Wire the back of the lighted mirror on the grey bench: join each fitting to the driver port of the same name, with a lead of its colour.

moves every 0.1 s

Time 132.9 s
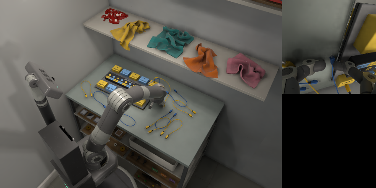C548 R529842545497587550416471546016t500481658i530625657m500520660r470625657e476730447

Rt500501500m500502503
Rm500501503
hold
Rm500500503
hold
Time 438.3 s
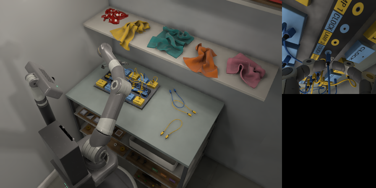C548 R468827591538593501515493599013t500480658i530625657m500517660r470625657e474759497

hold
hold
Rt500505500m500495500
hold
Rt500505500m500495500
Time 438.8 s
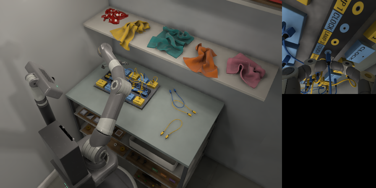C548 R468827591538593501515493599006t500484658i530625657m500513660r470625657e474760497

Rt500504500m500495500
Rt500502498i500499501m500495497r500499501
Rt500510494i500496504m500483490r500495504
Rt500517488i500493506m500474481r500493506
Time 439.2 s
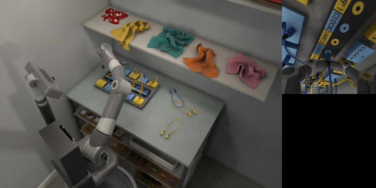C548 R468827591538593501515493599004t500485658i530623658m500511660r470622659e474759497

Rt500520487i500491507m500470478r500493506
Ri500490508r500492506
Ri500493505r500492506
R500501500t500520486r500492506
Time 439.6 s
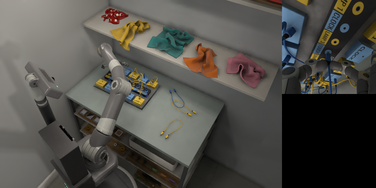C548 R468827591538593501514493599003t500485659i530611668m500511660r470614666e474759497

Ri500498501m500469477r500492505
R499501500i500496502r500492505
R498501501i500495503r500493504
R497503501t500521486i500494503r500493504
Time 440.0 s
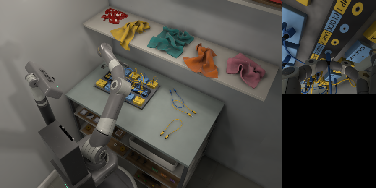C548 R468827591538592501515493599003t500485659i530605671m500511661r470604672e473759497

R498505501i500494503r500494503
R500507501
R500509501i500495502r500496502
R500511501
